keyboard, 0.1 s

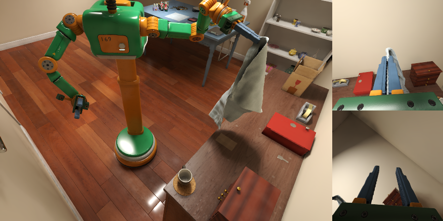R -328 501 461, 41 -47 -78, -26 76 -59, 40. L 319 230 566, 67 23 -71, -73 1 -69, 3. Camera 1554, 3 72 69, 100 -5 0

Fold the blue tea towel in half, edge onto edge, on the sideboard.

R> a2 r3 w3 k1 j3 L> a17 r5 s13 e3
